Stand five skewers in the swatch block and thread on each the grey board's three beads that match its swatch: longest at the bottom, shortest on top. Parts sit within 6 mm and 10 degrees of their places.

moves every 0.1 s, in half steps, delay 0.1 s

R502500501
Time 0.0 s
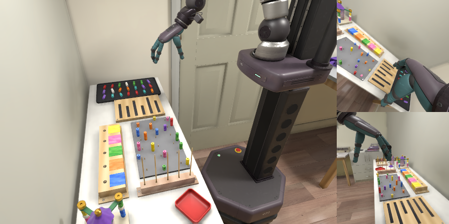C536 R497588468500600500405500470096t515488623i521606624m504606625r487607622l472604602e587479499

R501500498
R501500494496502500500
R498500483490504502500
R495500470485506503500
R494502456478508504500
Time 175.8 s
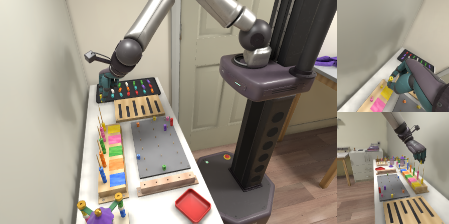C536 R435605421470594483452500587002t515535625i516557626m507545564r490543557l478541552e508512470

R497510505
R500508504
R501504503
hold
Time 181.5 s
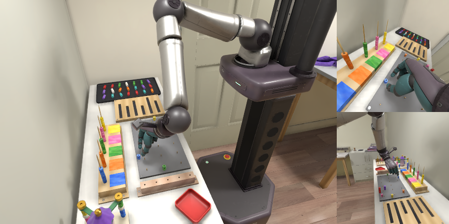C536 R472642390469594487461500592012t515528625i515566626m506544575r490540566l478539559e498537438

hold
hold
hold
R496504500
R492508498
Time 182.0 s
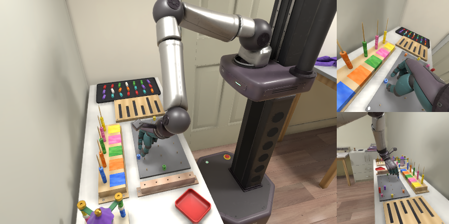C536 R472643390469594487461500592012t515528625i515566626m506544575r490540566l478539559e497537438

R488516498
R486520497
R490522497
R494520499
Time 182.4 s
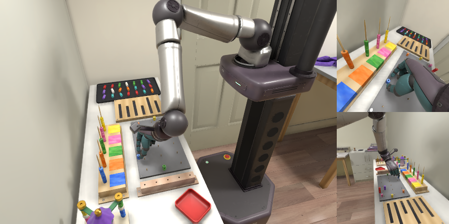C536 R470645389469594487461500592012t515528625i515566626m506544575r490540566l478539559e497539437

R497516501
R499510502
hold
hold
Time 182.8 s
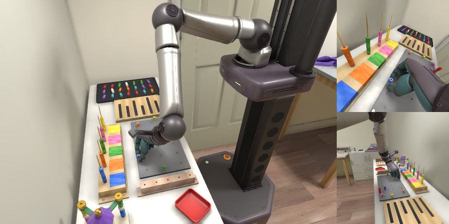C536 R469649389469594487461500592012t515528625i515566626m506544575r490540566l478539559e497542436

hold
Rt500506500i501493500
hold
Rt500506500i501493500
Rt500506500i501493500
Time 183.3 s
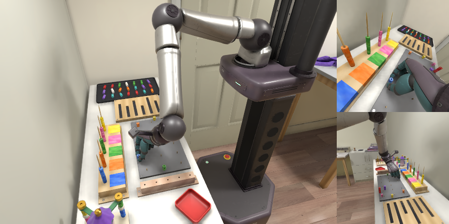C536 R469649389469594486461500592006t515532625i516561626m506544575r490540566l478539559e497542436

Rt500506500i501493500
Rt500505498i501495498m500500499
Rt500508496i501492496m500500497r500500497l501500497
Rt500507497i500494497
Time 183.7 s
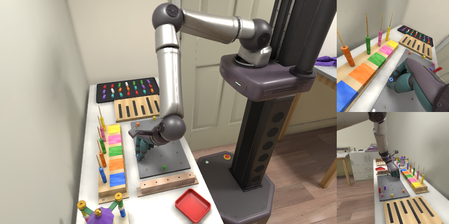C536 R469648389469594486461500592002t515534626i516557627m506544574r490540566l478539559e497542436

R501496503t500505498i500496498m500500497r500500497
R501488503t501505499m500500497r500500497l500501498
R501474503m500500497r500501498
R502458501
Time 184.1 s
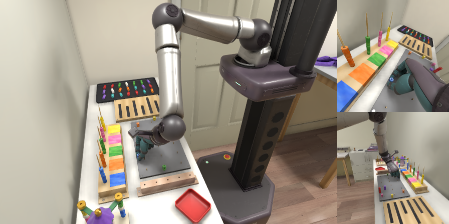C536 R469648389469594487461500592002t515534624i516558625m506544570r490540562l479540556e497541437

R499440497
R494424490
R484414475
R471410457
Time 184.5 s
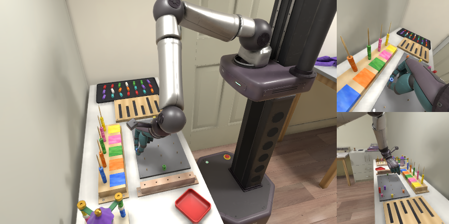C536 R469639388469594486461500592002t515534624i516558625m506544569r490541561l479540555e498535438

R460412438
R453418427
R449422421e514504457
R449422421e515510451
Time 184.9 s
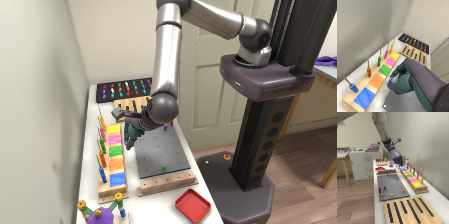C536 R462623378469594487461500592002t515534624i516558625m506544569r490541561l479540555e501530435

R453428427
R460438438i501494499m500500499r500501499
R469452452t501506498i501494498l500500499
R478464465t500507498i501493498m500500498r499501498
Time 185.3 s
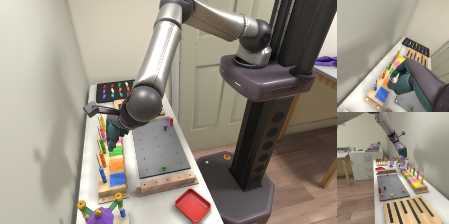C536 R453611364469594487461500592002t515534624i516558626m506544569r490541561l479540555e504531426

R483480480m500500498l500501498
R492494494t501507498m500500498
R496506503r500500499
R499508506
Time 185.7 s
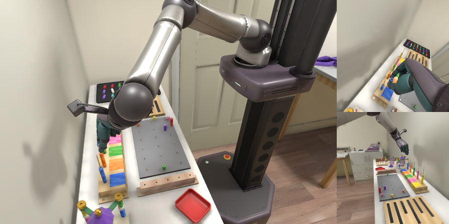C536 R450606359469594487461500592002t515534624i516557626m506544566r490542559l478541553e505533422

R501506507
hold
hold
hold
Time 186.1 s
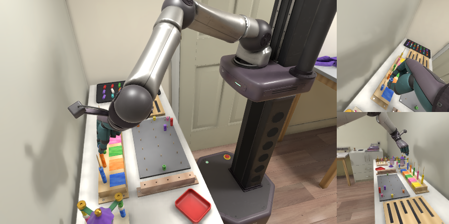C536 R449608360469594487461500592002t515534624i516557626m506544566r490542558l478541553e505533422

R488502496
R477504492
R479508493
R488508496
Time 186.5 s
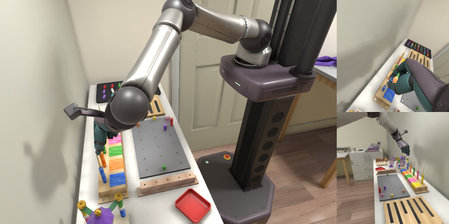C536 R447609359469594487461500592002t515534624i516557626m506544566r490542558l478541553e505535421

R497508501
R499510502
R501512503
R501516503
